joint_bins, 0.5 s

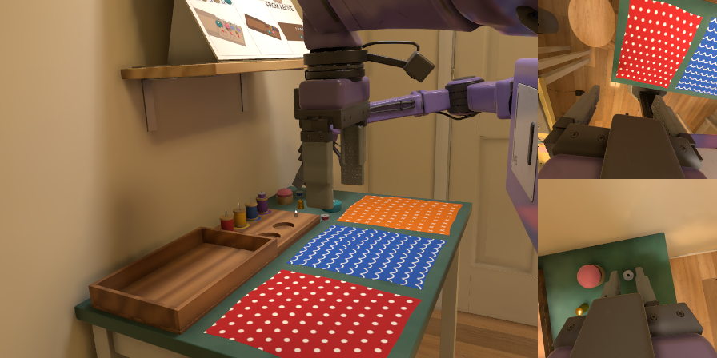R joints 84 72 88 90 -90 -66 52, 614 -453 42, 49 -8 -87, -16 -99 0, 30. L joints 157 66 49 128 -20 -115 82, 360 250 232, 0 0 -100, -17 -99 0, 94. Torso joints 647. Base. Camera 252 758 373, 34 -91 -24, -94 -34 -5

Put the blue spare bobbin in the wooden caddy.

112 122 137 119 121 136 125 82 128 128 128 128 128 128 128 255 129 128 128 128
